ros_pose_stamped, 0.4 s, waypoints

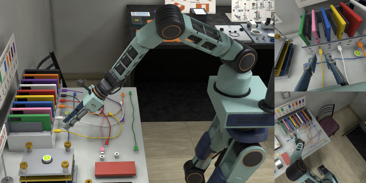R 699 4 89, 69 6 -72, 9 -100 1, 32. Base. Camera 532 1285 1041, -8 -84 -53, -100 7 4
pose: {position: {x: 0.6989, y: 0.0035, z: 0.0893}, orientation: {x: -0.926, y: -0.042, z: -0.375, w: 0.013}}
gripper: {position: 0.0322}
base: {forward: 0.0000, left: 0.0000, turn_left: 0.000}

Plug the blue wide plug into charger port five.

pose: {position: {x: 0.6834, y: 0.0045, z: 0.1025}, orientation: {x: -0.915, y: -0.233, z: -0.321, w: 0.078}}
base: {forward: 0.0000, left: -0.0001, turn_left: 0.000}
